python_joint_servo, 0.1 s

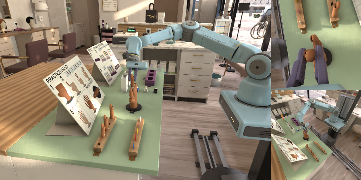R joints 44 72 73 80 -52 72 87, 658 9 193, -1 61 -79, 100 0 -1, 17. Torso joints 559. Base. Camera 495 876 514, 14 -91 -40, -99 -16 0
arm.servo_j([0.762, 1.260, 1.268, 1.390, -0.902, 1.261, 1.518])
arm.gripper.move(0.017)
torso.move(0.559)
base.move(0.000, 0.000, 0.000)

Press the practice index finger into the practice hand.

arm.servo_j([0.759, 1.264, 1.265, 1.388, -0.901, 1.263, 1.516])
arm.gripper.move(0.000)
